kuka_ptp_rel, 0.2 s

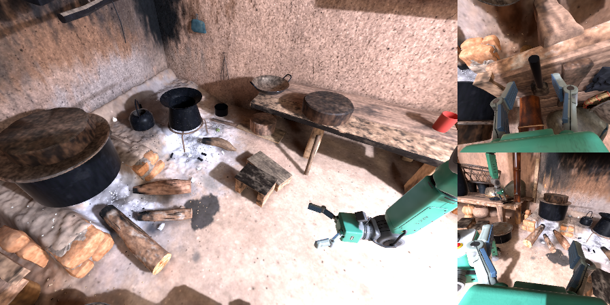R joints 70 48 19 79 62 -81 6, 362 -352 208, 39 92 -7, 91 -40 -12, 116. L joints 77 44 2 71 -13 19 21, 378 709 71, 32 36 -88, -77 64 -2, 62. Torso joints 232. Base. Camera 122 -20 829, 69 -18 -70, -25 -97 0

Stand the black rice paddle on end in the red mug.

R: PTP_REL {A1 0.19, A2 0.10, A3 -0.08, A4 0.18, A5 -0.06, A6 0.04, A7 0.00}
L: PTP_REL {A1 -4.51, A2 -0.96, A3 2.18, A4 -5.57, A5 0.23, A6 -1.28, A7 0.07}
SET_torso({t1 -1.1})
